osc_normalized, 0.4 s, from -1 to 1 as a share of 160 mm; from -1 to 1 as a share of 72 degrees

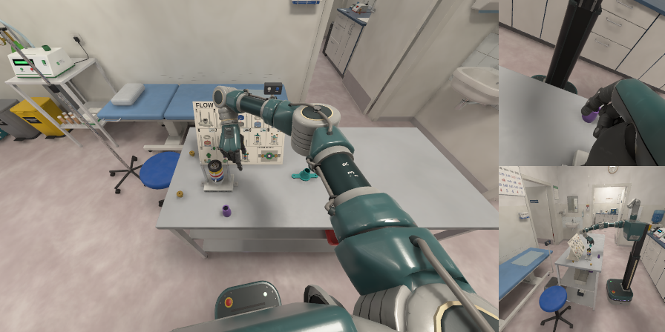R 543 -58 1034, -8 -23 -97, -95 30 0, 46, tips 15 6 125, 15 89 126, 6 44 73, -10 40 65, -21 39 59. Base. Head -10 52. Camera 130 -15 1516, 61 -11 -79, -17 -98 0

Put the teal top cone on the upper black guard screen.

[-0.125, -0.599, -0.241, -0.182, 0.000, 0.401, 0.19, 0.000, 0.004, 0.000, 0.000, -0.008, 0.000, 0.000, 0.000, 0.000, 0.000, 0.000, 0.000, -0.003, 0.001, -0.004, 0.000, 0.000, 0.000, 0.000, 0.000]
